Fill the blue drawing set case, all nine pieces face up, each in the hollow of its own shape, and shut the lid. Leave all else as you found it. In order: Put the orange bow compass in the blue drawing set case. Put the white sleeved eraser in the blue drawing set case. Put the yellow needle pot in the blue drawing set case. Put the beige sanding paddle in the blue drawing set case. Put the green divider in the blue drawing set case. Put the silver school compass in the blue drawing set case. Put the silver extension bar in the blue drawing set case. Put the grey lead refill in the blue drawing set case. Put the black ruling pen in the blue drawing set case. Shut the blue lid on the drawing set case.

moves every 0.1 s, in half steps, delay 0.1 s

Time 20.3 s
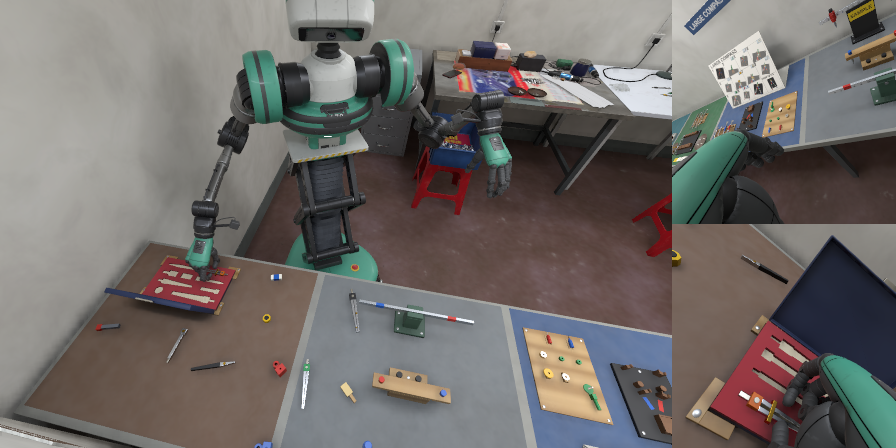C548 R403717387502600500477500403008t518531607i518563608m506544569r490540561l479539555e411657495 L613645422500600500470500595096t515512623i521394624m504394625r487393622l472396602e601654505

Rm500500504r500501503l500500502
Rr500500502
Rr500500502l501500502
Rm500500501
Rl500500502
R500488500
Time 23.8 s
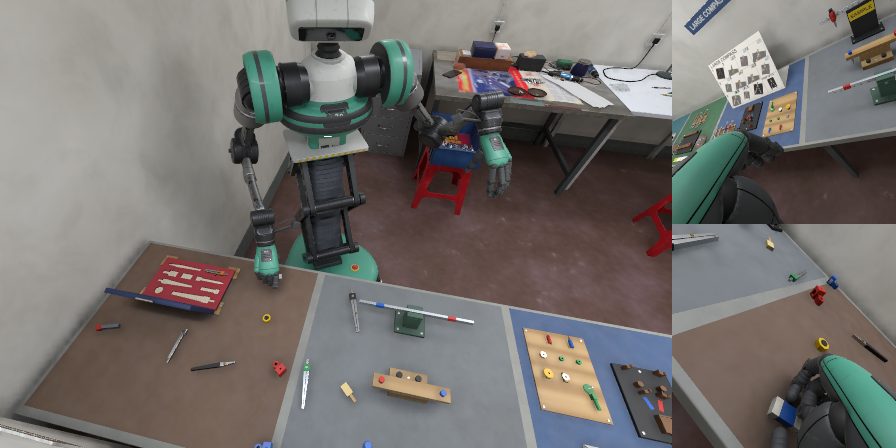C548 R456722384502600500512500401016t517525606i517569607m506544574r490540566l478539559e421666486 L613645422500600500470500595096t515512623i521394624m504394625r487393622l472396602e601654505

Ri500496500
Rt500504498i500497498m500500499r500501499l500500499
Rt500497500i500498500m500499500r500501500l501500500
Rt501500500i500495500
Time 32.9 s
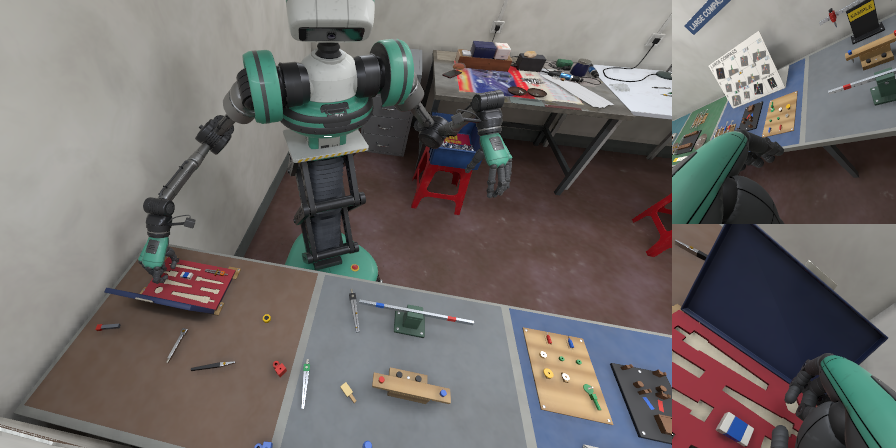C548 R372707378502600499478500402013t517527607i517567607m506543574r490540566l479539559e396650484 L614645422500600500470500595096t515512623i521394624m504394625r487393622l472396602e601654505

R473490490
hold
hold
hold
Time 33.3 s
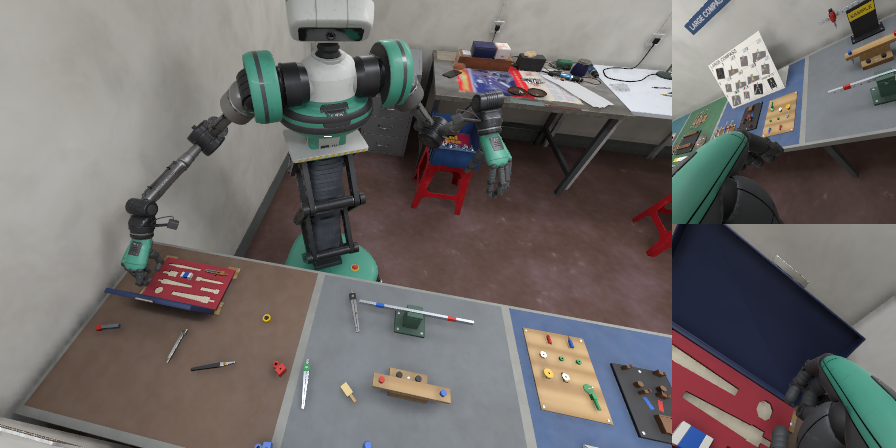C548 R365705375502600500478500402013t517527607i517567607m506543574r490540566l479539559e393648480 L613645422500600500470500595096t515512623i521394624m504394625r487393622l472396602e601654505

R521496508
R547494520500498500500t500499500i500502500
R574500535498496499500
R586510542498496499500
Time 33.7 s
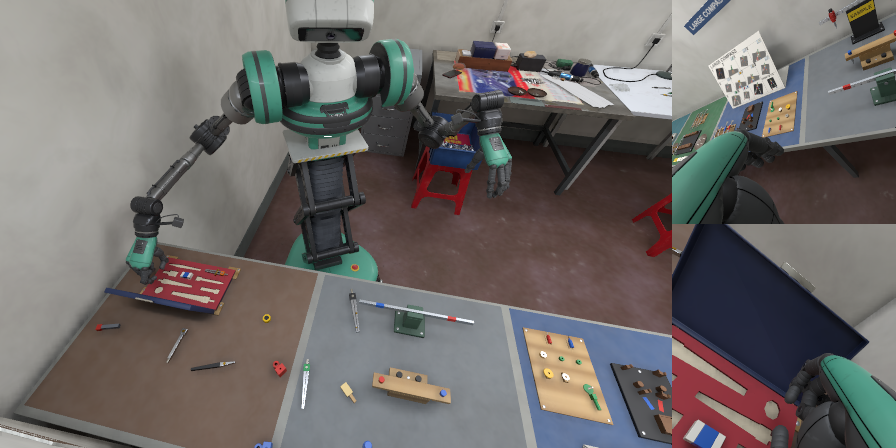C548 R370704377502600499479500402013t517527607i517567608m506543574r490540566l479539559e395649483 L613645422500600500470500595096t515512623i521394624m504394625r487393622l472396602e601654505

R566528532t500499500
R534542515
R510532503
hold
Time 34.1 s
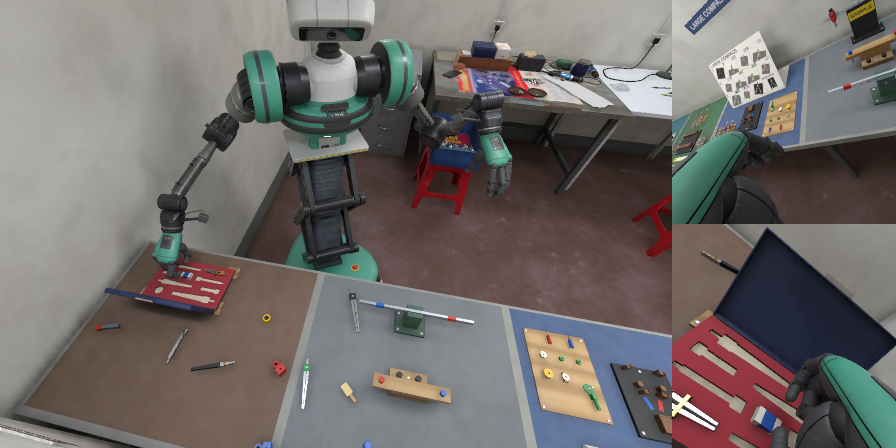C548 R383709384502600498480499402015t517526607i517569608m506543574r490540566l479539559e401652491 L614645422500600500470500595096t515512623i521394624m504394625r487393622l472396602e601654505

hold
R500498500
hold
hold
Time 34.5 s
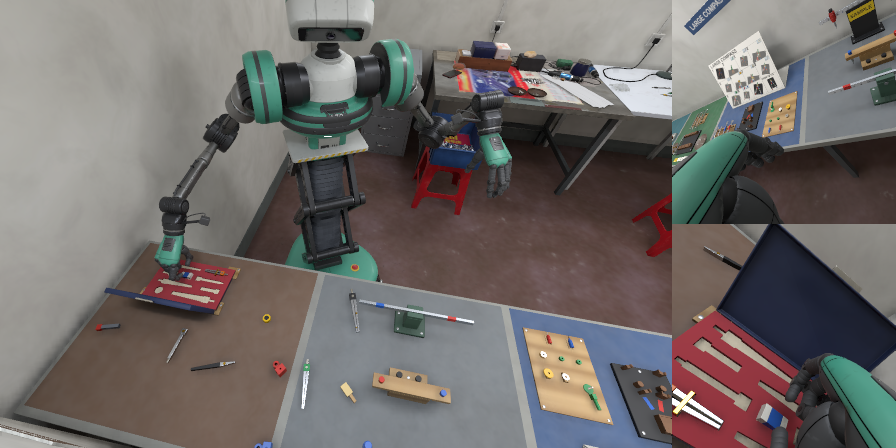C548 R384711384502600499481499402015t517526607i517569608m506543574r490540566l479539559e402652491 L613645422500600500470500595096t515512623i521394624m504394625r487393622l472396602e601654505

R500518497
R496534495501500498500
R497538498
R500530500
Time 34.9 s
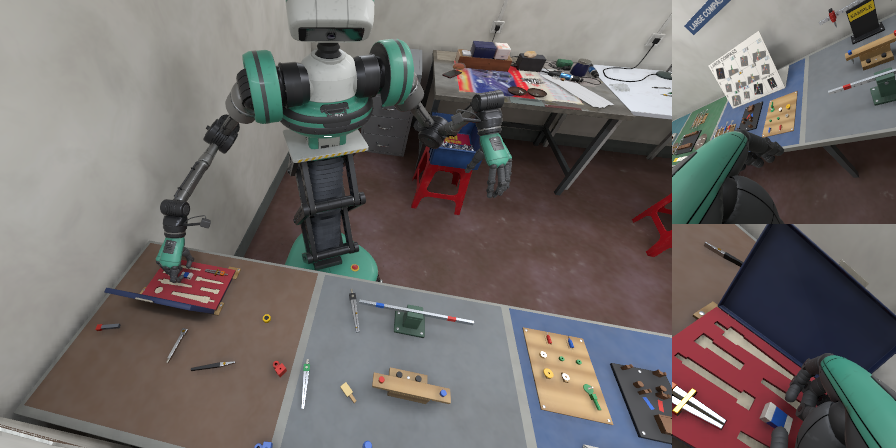C548 R383715383503600499480500402015t517526607i517569608m506543574r490540566l479539559e402653489 L613645422500600500470500595096t515512623i521394624m504394625r487393622l472396602e601654505

R502518501
hold
hold
hold
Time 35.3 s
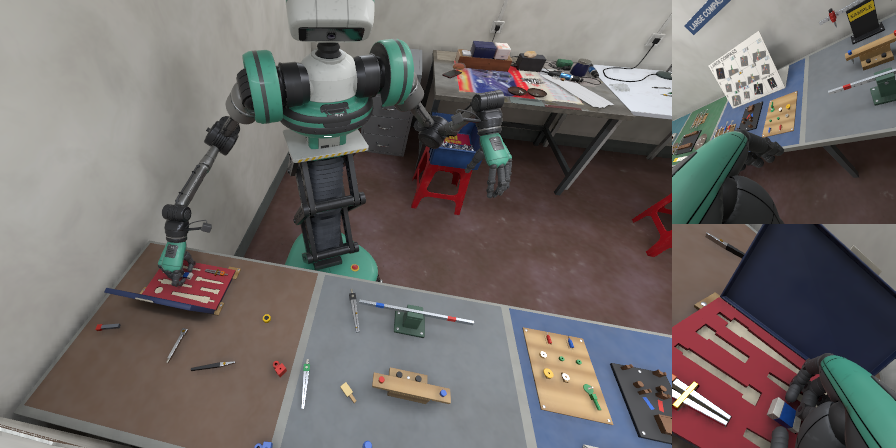C548 R383718383503600499481500402015t517526606i517569607m506543574r490540566l479539559e402654488 L614645422500600500470500595096t515512623i521394624m504394625r487393622l472396602e601654505

R499498502
R499494502
R500494500
hold
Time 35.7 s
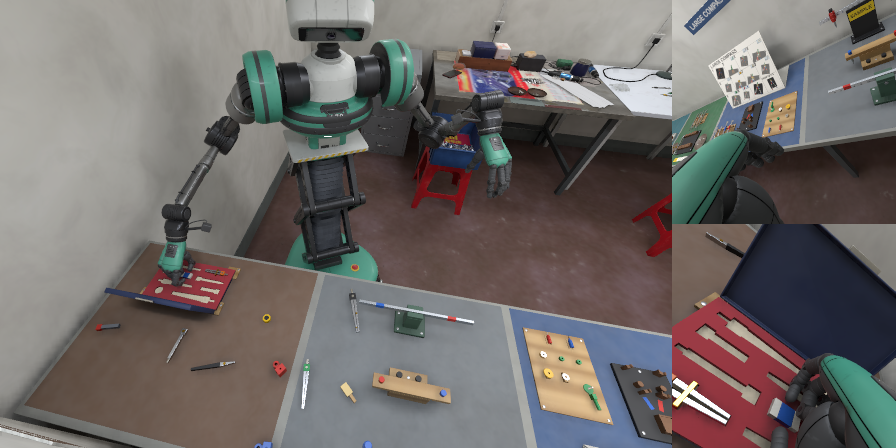C548 R383718383503600499481500402015t517526606i517569607m506543574r490540566l479539559e402654489 L613645422500600500470500595096t515512623i521394624m504394625r487393622l472396602e601654505

hold
hold
Rt500505500i500495500
hold
Rt501504500
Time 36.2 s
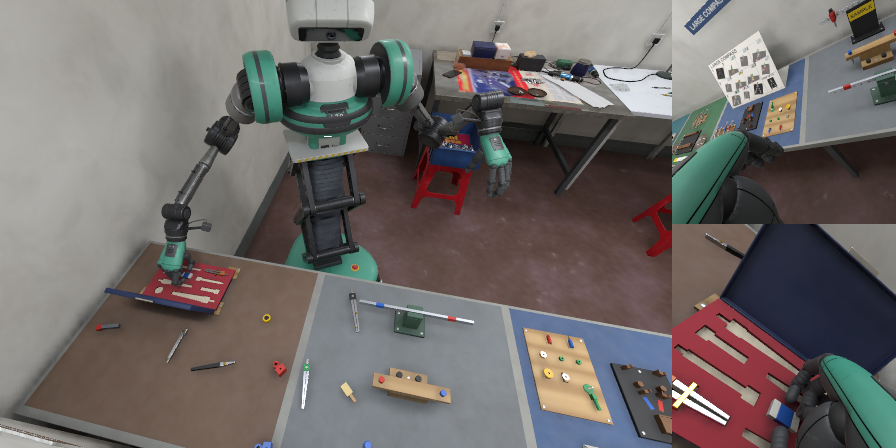C548 R383718383503600499481500402012t517528606i517566608m506543574r490540566l479539559e402654489 L613645422500600500470500595096t515512623i521394624m504394625r487393622l472396602e601654505

Ri501495500
Rt500501500
Rt500502500
Rt500503500i499500500
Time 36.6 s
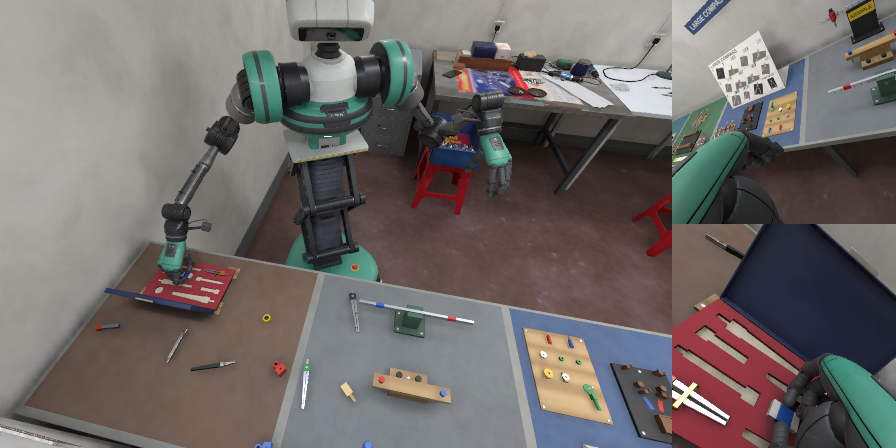C548 R383718383503600499481500402007t518531607i518562608m506543574r490540566l479539559e402654489 L613645422500600500470500595096t515512623i521394624m504394625r487393622l472396602e601654505

Rt500499499i500499499
Rt500501498i500496498m500500498r500500499l500501499
Ri501496498m500500497r500500497l500500498
Rt501502499i501496498m500500497l500500497
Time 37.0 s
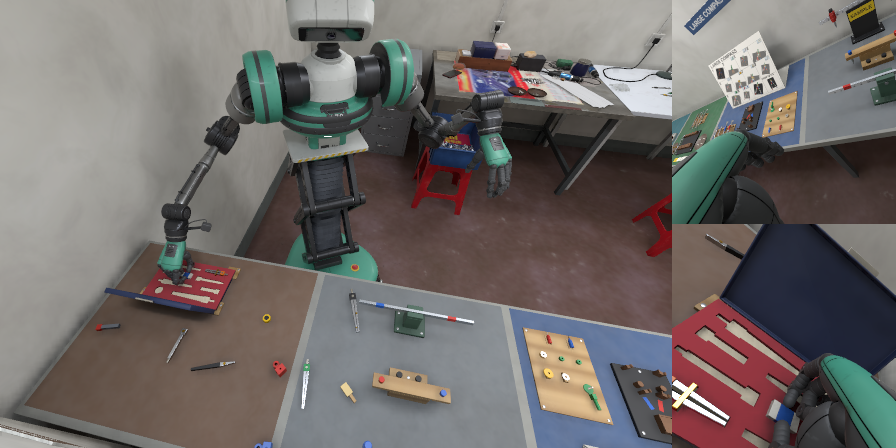C548 R383718383503600499481500402005t517532605i518561607m506543573r490540565l479539559e402654489 L613645422500600500470500595096t515512623i521394624m504394625r487393622l472396602e601654505

Rt501503499i501495498m500500497r500500497l501500497
Rt500504499i501494498m500500497r500500497
Ri501493498m500500497r500500497l501501498
Rt500505498m500500497r500500497l500500498
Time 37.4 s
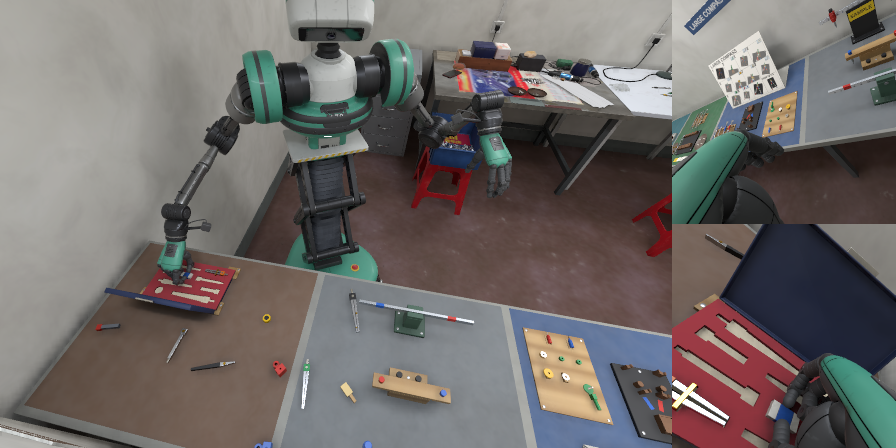C548 R383718383503600499481500402005t518532606i518561608m507543569r490540561l479539555e402654489 L613645422500600500470500595096t515512623i521394624m504394625r487393622l472396602e601654505

Ri501493497m500500497r500500497l500500498
Rm500500497l500500498
R497502500
Rm500501497r500501498l500501499
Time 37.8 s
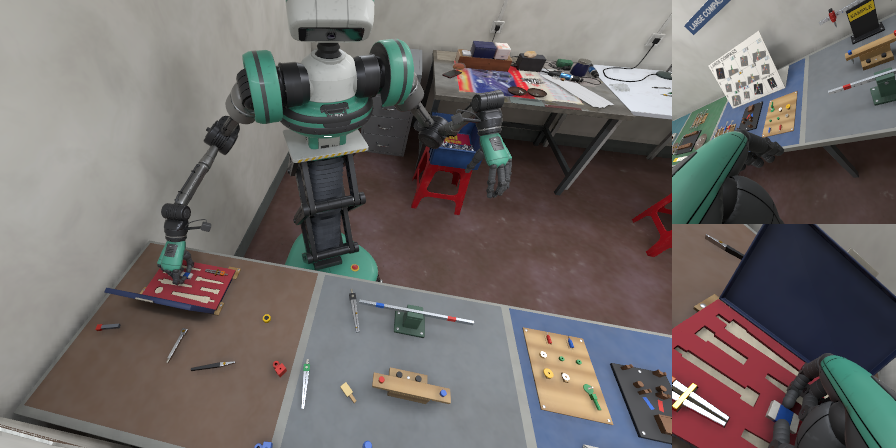C548 R383717383503600499481500402005t518532606i518561608m507543566r490540558l479540553e402654489 L613645422500600500470500595096t515512623i521394624m504394625r487393622l472396602e601654505

hold
hold
Rt500502499i501497499
Rt499500500i500499500m500499501r500499501
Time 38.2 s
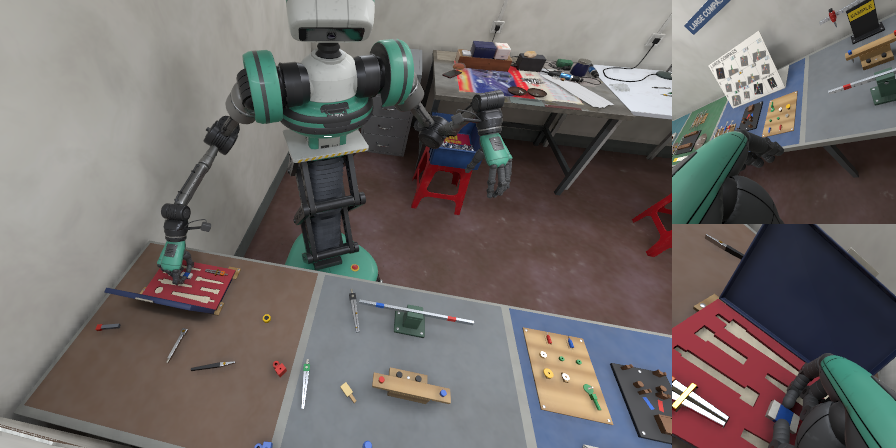C548 R383718383503600499481500402005t518532606i518561608m507544563r491541557l479540552e402654489 L614645422500600500470500595096t515512623i521394624m504394625r487393622l472396602e601654505

Rt500499500i500501500l500499500
Rt500498501i499502500
Rt500497500i499503500
Rt500496500i500503500
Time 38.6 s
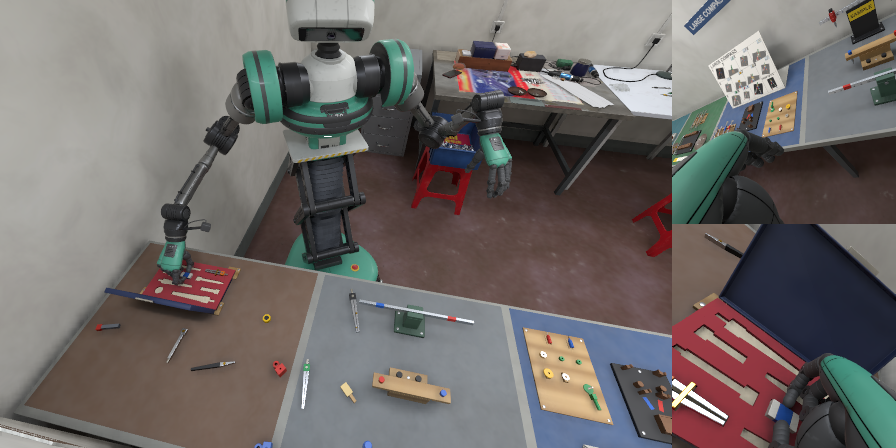C548 R383718383503600499481500402007t518531606i518562608m507543564r491540558l478540552e402654489 L613645422500600500470500595096t515512623i521394624m504394625r487393622l472396602e601654505

Ri500503500
Ri500503500m500500505r500500503l500500503
Rm500500506
Rm500500506r499501506
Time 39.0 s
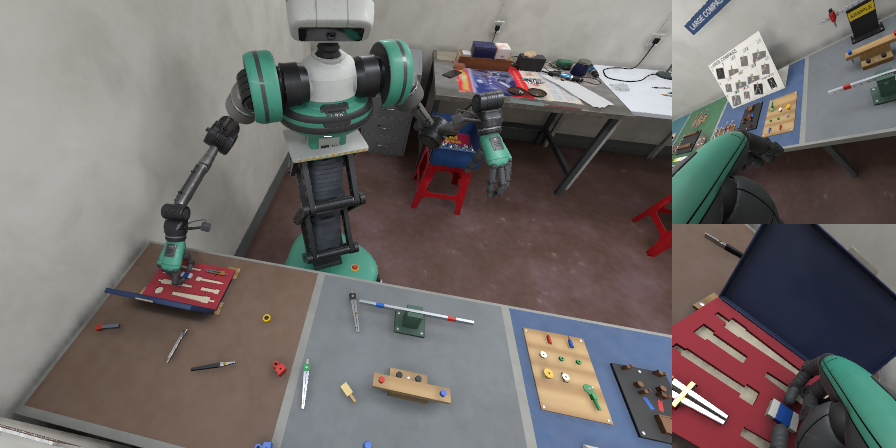C548 R383718383503600499481500402012t518528606i518566608m507543567r491539559l478539554e402654489 L613645422500600500470500595096t515512623i521394624m504394625r487393622l472396602e601654505

Rm500500505l501500504
Rm500500504
R500498500r500500502l501500504
Rr500500502l500500502
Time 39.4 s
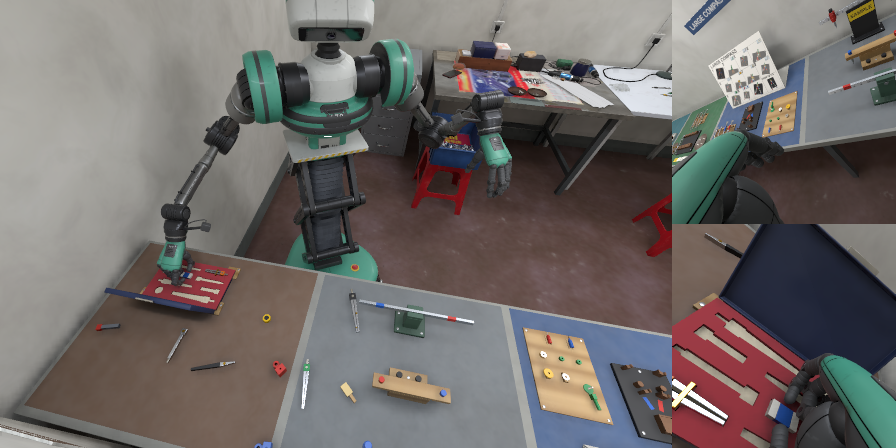C548 R383718383503600499481500402012t518528606i518567608m507543573r490540565l479539558e402654489 L613645422500600500470500595096t515512623i521394624m504394625r487393622l472396602e601654505

hold
R500488500
R500468500
R512446494m500500501
R533434482500496500500
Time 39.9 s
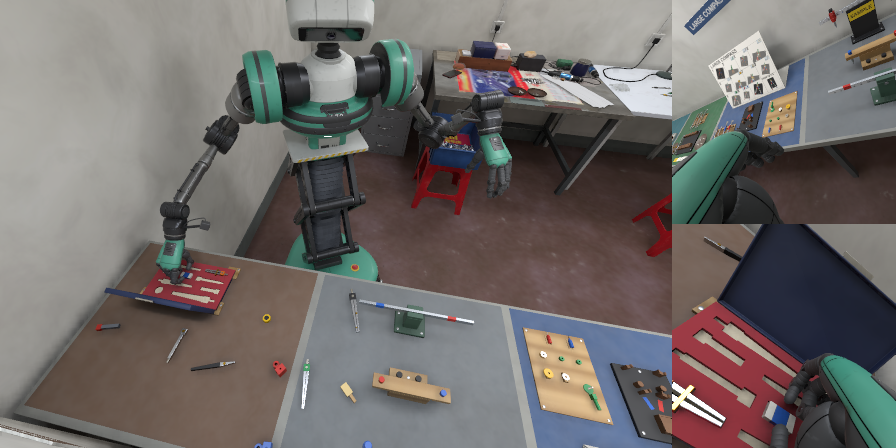C548 R383715383503600499480500402012t518528606i518567608m507543574r490540566l479539559e402653489 L613645422500600500470500595096t515512623i521394624m504394625r487393622l472396602e601654505

R563446470500492500500t499494500i499505499
R590472457500488500500e497508468
R603492449501486498500t499496500
R607498447501486498500
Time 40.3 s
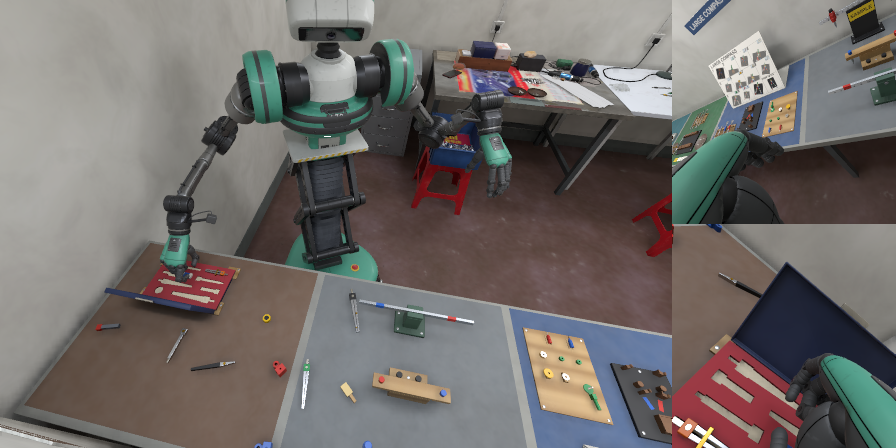C548 R395704377503600499486500401018t517523606i517570607m507543575r490540566l479539559e401653486 L613645422500600500470500595096t515512623i521394624m504394625r487393622l472396602e601654505

R608498449498488499500
R608498449498488499500
R608498449498486499500
R606498449498486499500
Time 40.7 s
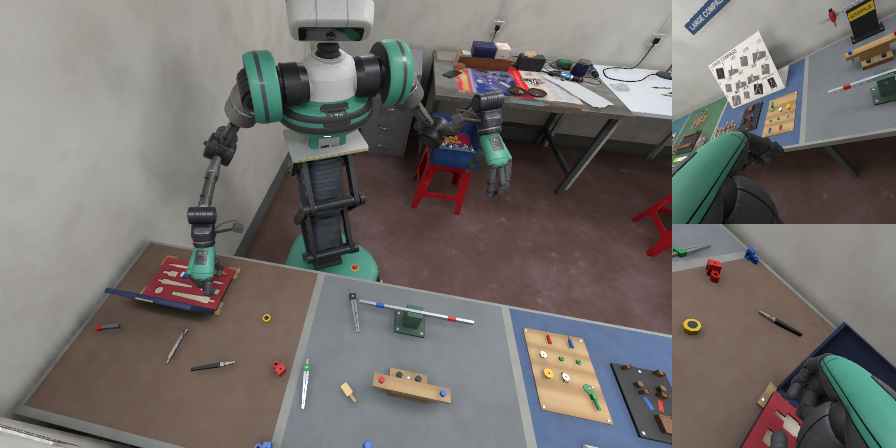C548 R418704366503600500495500400020t517522606i517572607m507543575r490540566l479539559e404658475 L613645422500600500470500595096t515512623i521394624m504394625r487393622l472396602e601654505

R606500449498486499500
R608500449501486498500
R600508453501488498500
R588522459498490499500
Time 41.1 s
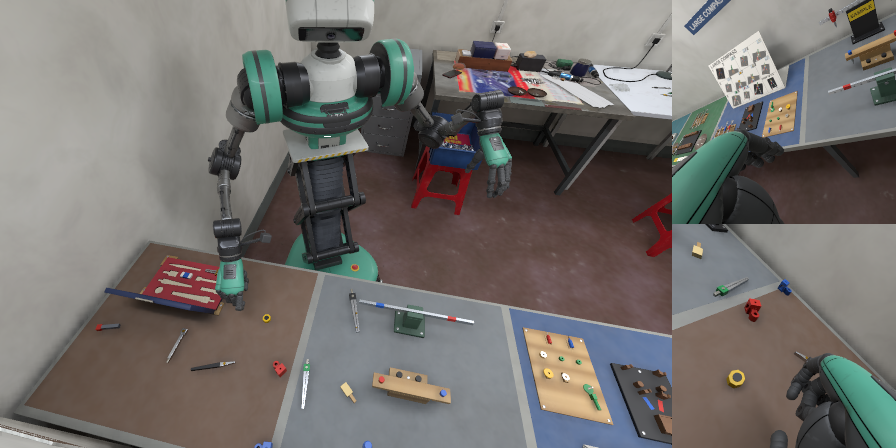C548 R441704355504600500505500400020t517522606i517572607m507543575r490540566l479539559e411663460 L613645422500600500470500595096t515512623i521394624m504394625r487393622l472396602e601654505

R564536471498492499500
R532542487
R510536497498498499500
R499518502
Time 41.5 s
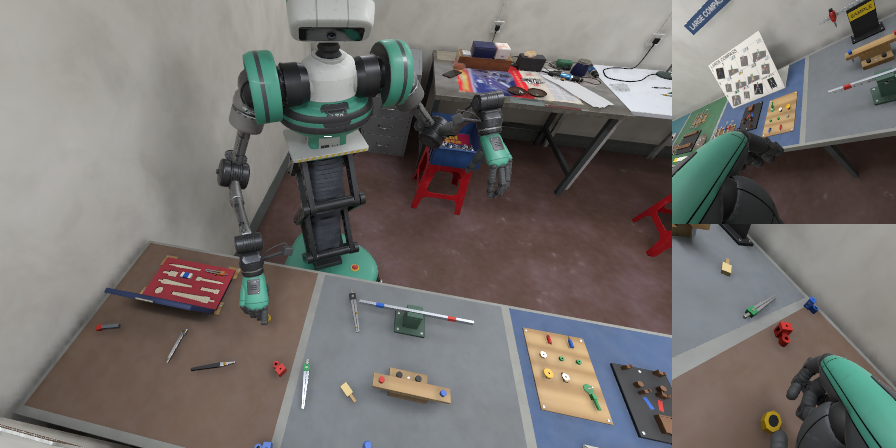C548 R455711349504600501511500401020t517522606i517572607m507543575r490540566l479539559e419665452 L614645422500600500470500595096t515512623i521394624m504394625r487393622l472396602e601654505

hold
hold
R500500500
R495510496500504500500
